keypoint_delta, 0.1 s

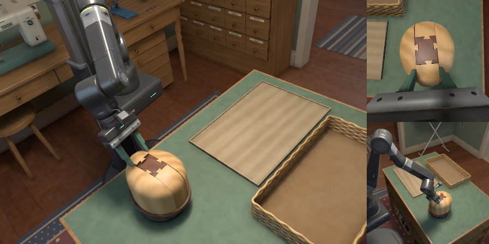R -226 648 582, 33 91 -25, -62 1 -79, 52. Base. Camera 840, -9 67 73, 99 14 0

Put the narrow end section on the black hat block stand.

R500499500509501512491501490 B500500500
